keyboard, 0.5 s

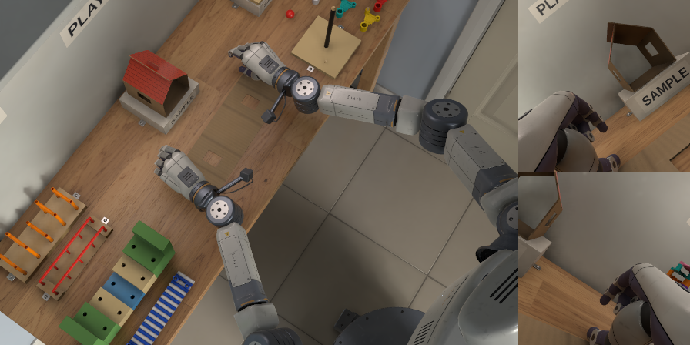R -40 1522 846, -50 74 45, -55 -68 49, 19, tips 15 23 124, 15 71 125, 6 43 74, -10 40 66, -21 39 60. L -200 1522 582, -48 75 47, 53 67 -52, 19, tips 15 -24 124, 15 -71 125, 6 -43 74, -10 -40 66, -21 -39 60. Base. Camera 1551, 1 94 34, 100 -1 0

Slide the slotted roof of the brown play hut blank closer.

R> d62 f1 s40 z2 thumb 0 -1 0 L> d57 s37 z2 thumb 1 1 0
